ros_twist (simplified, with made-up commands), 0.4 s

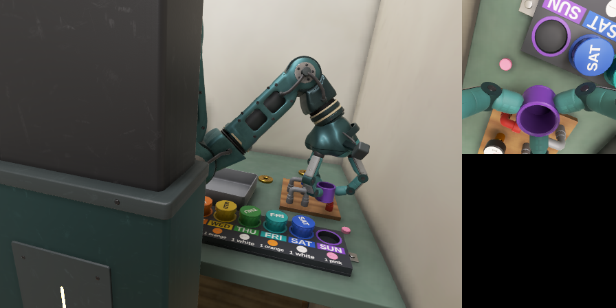R 188 -296 81, 0 -8 -100, 12 99 -7, 32, tips 0 -25 135, 21 12 136, -21 12 136. Base. Camera -356 -202 317, 93 19 -31, 23 -97 9

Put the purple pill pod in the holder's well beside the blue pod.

twist: {linear: {x: -0.126, y: -0.032, z: -0.077}, angular: {x: 0.00, y: -0.01, z: -0.32}}
gripper: {position: 0.017}
thumb: {thumb_x: 0.000, thumb_y: 0.000, thumb_z: 0.000}
index: {index_x: 0.000, index_y: 0.000, index_z: 0.000}
middle: {middle_x: 0.000, middle_y: 0.000, middle_z: 0.000}
cmd_vel: {linear: {x: 0.000, y: 0.000}, angular: {z: 0.000}}
